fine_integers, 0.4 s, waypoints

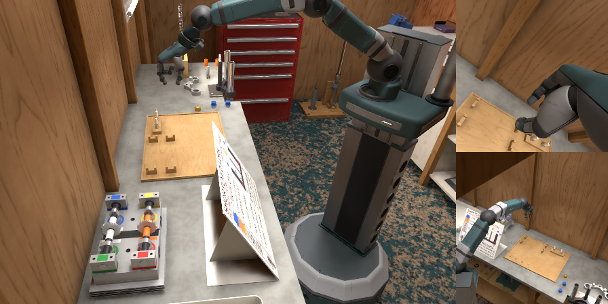R 642 -456 361, 0 0 -100, 78 -63 0, 16, tips 15 25 124, 15 69 125, 6 43 74. Base. Camera 1212 501 846, -54 -61 -58, -76 65 2
64173,-45647,36113,28368,13496,-42,1633,1541,2468,12437,1508,6890,12507,581,4314,7378,0,0,0

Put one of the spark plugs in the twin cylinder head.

64272,-45534,36186,28384,13557,23,1662,1554,2445,12440,1501,6913,12546,665,4317,7364,-311,8,-609
